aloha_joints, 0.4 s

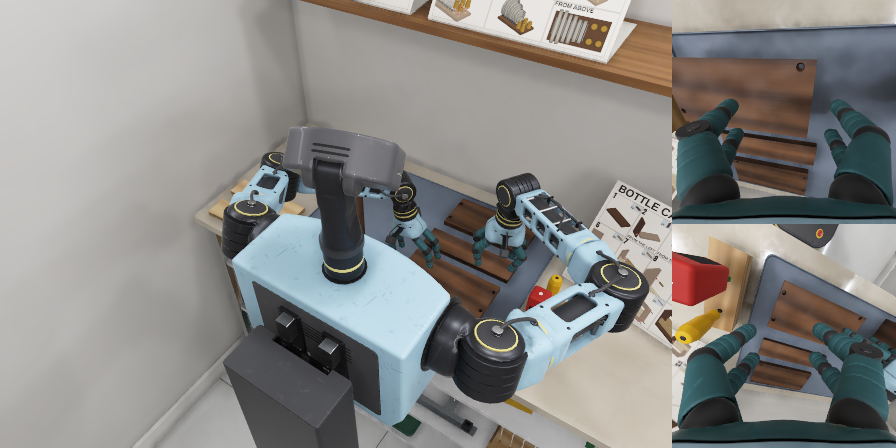R joints 78 27 -87 85 82 -81 -55, 512 -68 255, 1 10 -99, -39 92 9, 58, tips 18 -36 131, 19 38 132, -19 37 131, -19 -37 131. L joints 68 36 -94 77 -95 61 130, 518 150 133, 1 -21 -98, 1 98 -21, 95, tips 19 56 131, 19 -56 131, -19 -56 131, -19 56 131. Torso joints 925. Base. Camera -380 -375 1291, 53 47 -71, 60 -80 -8
[1.190, 0.625, -1.647, 1.349, -1.666, 1.063, 2.273, 0.85, 0.019, 0.056, 0.131, 0.019, -0.056, 0.131, -0.019, -0.056, 0.131, -0.019, 0.056, 0.131, 1.361, 0.472, -1.525, 1.484, 1.433, -1.408, -0.962, 0.52, 0.018, -0.036, 0.131, 0.019, 0.038, 0.132, -0.019, 0.037, 0.131, -0.019, -0.037, 0.131, 0.925, 0.000, 0.000, 0.000]

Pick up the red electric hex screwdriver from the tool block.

[1.190, 0.626, -1.647, 1.349, -1.666, 1.063, 2.272, 0.86, 0.019, 0.056, 0.131, 0.019, -0.056, 0.131, -0.019, -0.056, 0.131, -0.019, 0.057, 0.131, 1.389, 0.731, -1.528, 1.656, 1.438, -1.486, -1.355, 0.50, 0.018, -0.036, 0.131, 0.019, 0.036, 0.131, -0.019, 0.036, 0.131, -0.019, -0.036, 0.131, 0.925, 0.000, 0.000, 0.000]
